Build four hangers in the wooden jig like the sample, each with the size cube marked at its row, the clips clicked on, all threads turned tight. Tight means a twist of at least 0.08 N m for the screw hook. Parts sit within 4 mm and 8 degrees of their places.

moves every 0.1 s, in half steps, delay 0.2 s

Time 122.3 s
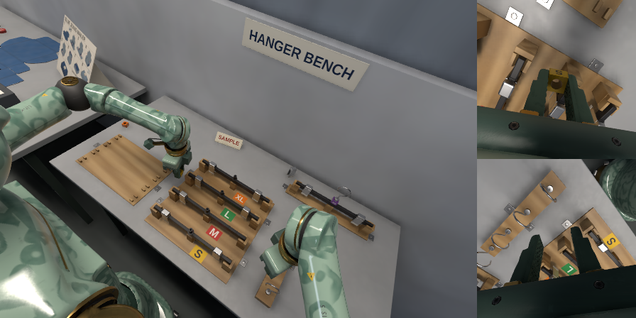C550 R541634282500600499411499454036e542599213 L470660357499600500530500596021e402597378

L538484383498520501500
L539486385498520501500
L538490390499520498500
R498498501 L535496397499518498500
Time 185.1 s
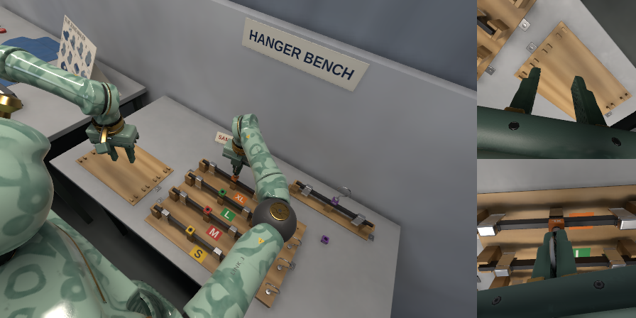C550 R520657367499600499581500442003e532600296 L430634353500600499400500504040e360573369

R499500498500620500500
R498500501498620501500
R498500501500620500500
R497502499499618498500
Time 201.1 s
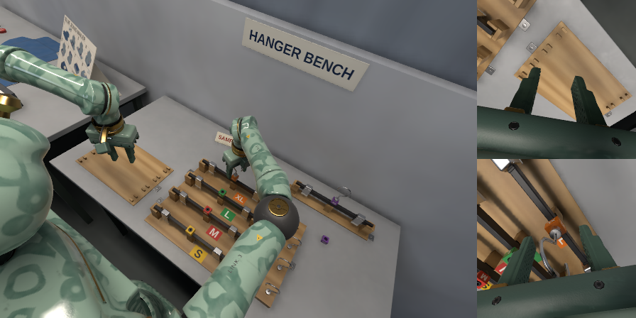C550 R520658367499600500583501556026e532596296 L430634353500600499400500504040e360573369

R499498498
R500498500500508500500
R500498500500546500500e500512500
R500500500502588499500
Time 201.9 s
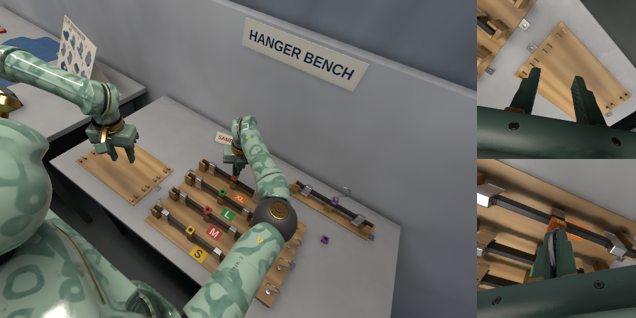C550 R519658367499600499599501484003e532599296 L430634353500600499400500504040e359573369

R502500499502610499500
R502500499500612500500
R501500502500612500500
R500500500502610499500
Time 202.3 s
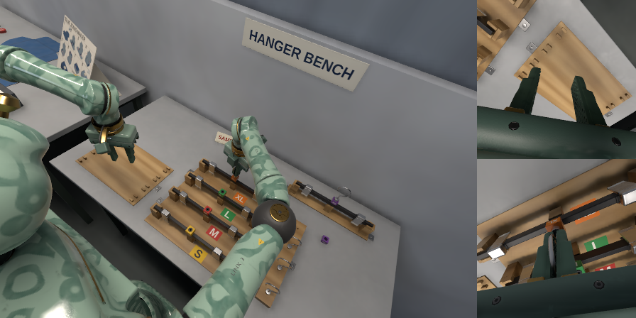C550 R519659366499600499555500417003e532601296 L430634353500600499400500504040e359573369

R500500500502610499500e500520500
R500500500500608500500
R500500500500594500500
R500500500502574499500
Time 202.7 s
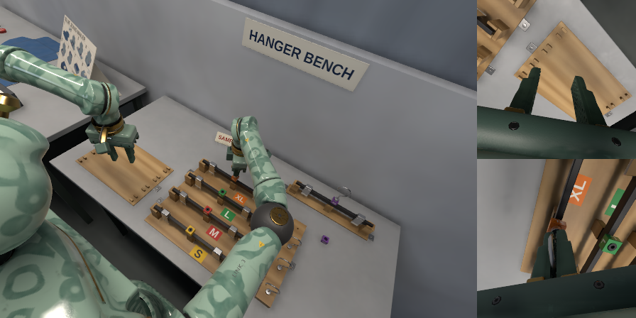C550 R520659367499600499477499403003e532605296 L430634353500600499400500504040e359573369

R500500500502542499500
R500500500500516500500
hold
hold
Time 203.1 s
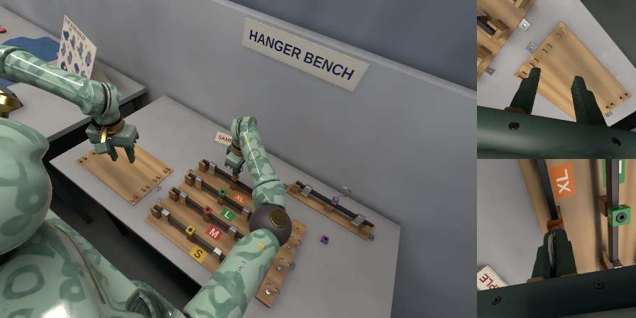C550 R520659367499600499445499417003e532606296 L430634353500600499400500504040e360573369

R500500500500500500527
hold
hold
hold
R497482499
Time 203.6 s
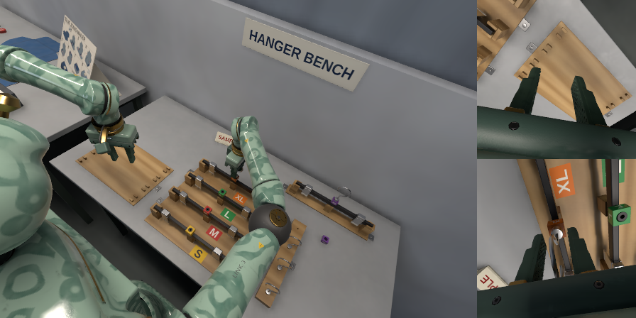C550 R520659367499600499445499417030e532606296 L430635353500600499400500504040e360573369

R499456498
R501430497
R503412497500498500500
R509400497500488500500
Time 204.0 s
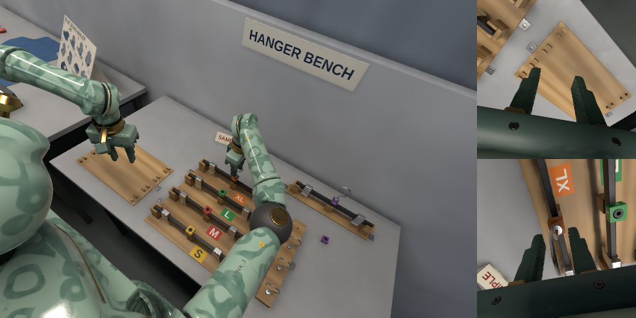C550 R520653367499600499445499417030e532601296 L430635353500600499400500504040e360573369

R520392495500474500500
R532396489500458500500
R547410482500442500500
R556434479500430500503
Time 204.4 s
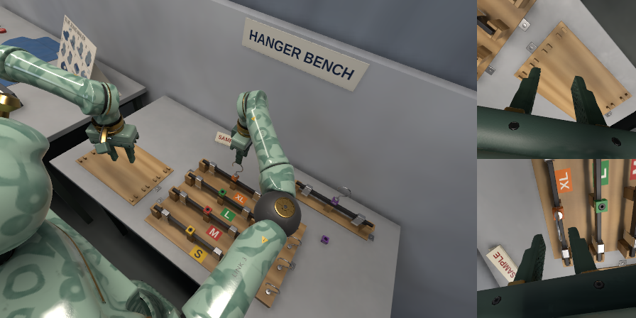C550 R523631366499600500457499410030e532586295 L430635353500600499400500504040e360573369

R555458477499426498500
R554480473499424498500
R551494470500424500500
R550504466500424500500
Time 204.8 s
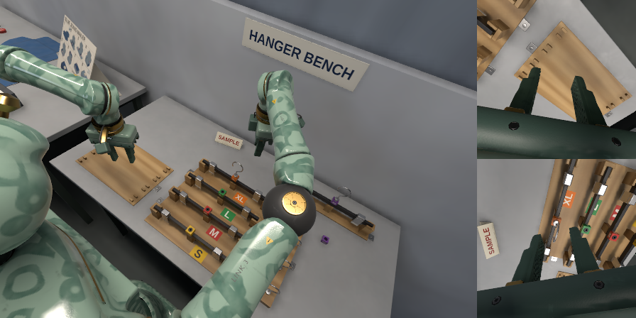C550 R534618361500600500507500400033e535578290 L430635353500600499400500504040e360573369

R548512462500424500500
R547518459500424500500e541510459
R544524455500424500500e542514456
R541530452500424500500e541514452
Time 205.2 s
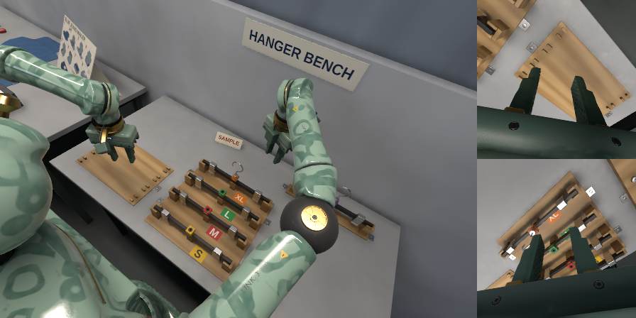C550 R545620354499600500560500420033e543578282 L430634353500600499400500504040e359573369

R540532450498424501500e537514447
R537536447499424498500
R536542443500426500500
R534544440500426500500
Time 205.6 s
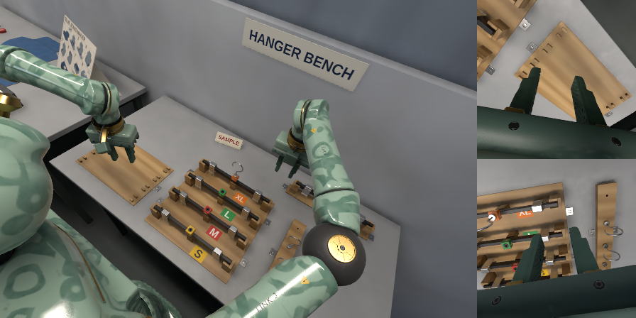C550 R554627344499600500594501465033e552581271 L430634353500600499400500504040e359573369

R531546437498424501500
R529550435498424501500
R527554431500426500500
R526558428500426500500
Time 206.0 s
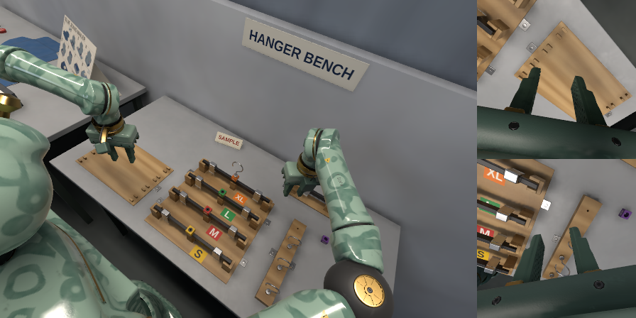C550 R561637330499600500598501522033e559585257 L430634353500600499400500504040e359573369

R523562426500426500500
R519564432498432501500
R515560444498446501500
R509560463500466500500
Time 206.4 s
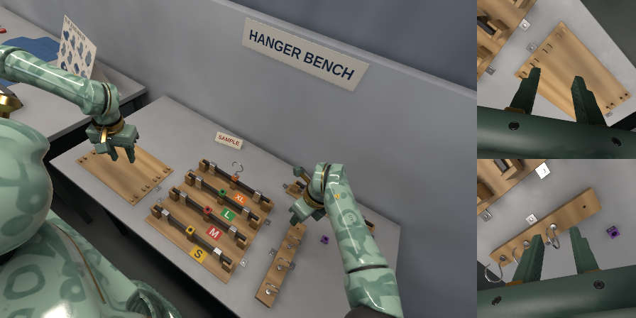C550 R567650315499600500572500570033e562591242 L430634353500600499400500504040e359573369

R504566482500486500500
R501568496
R500562500
R498548501
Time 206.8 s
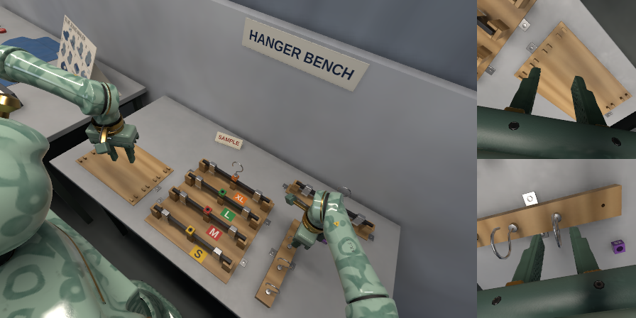C550 R568664308499600500555501583033e563597238 L430634353500600499400500504040e359573369

R498536501
R500524500
hold
hold
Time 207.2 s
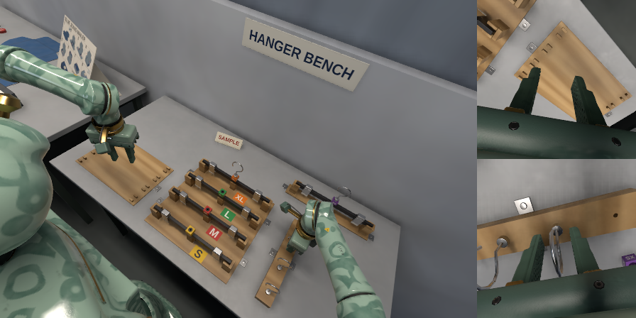C550 R568674309499600499555501583033e563601240 L430634353500600499400500504040e359573369

hold
R499498498500500500467
hold
hold
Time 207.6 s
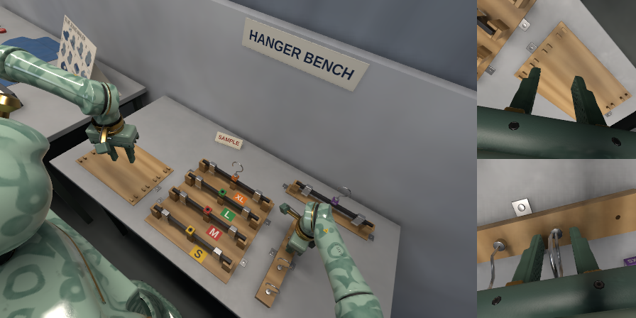C550 R568675308499600500555501583021e563601240 L430634353500600499400500504040e360573369

hold
R498486501
R498460501
R486442507
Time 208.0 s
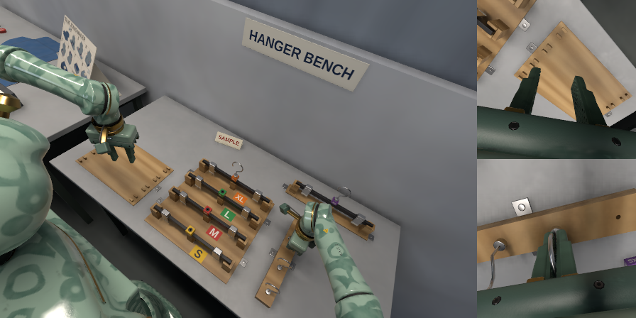C550 R568674309499600500555501583003e563600239 L430635353500600499400500504040e360573369

R463438523
R440446540
R421454552
R410460558
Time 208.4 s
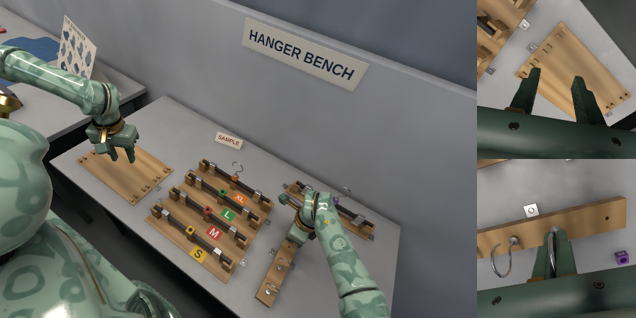C550 R561662313499600500555501583003e563595243 L430634353500600499400500504040e360573369

R406466559
R404470560
R405474562
R405478562502498499500
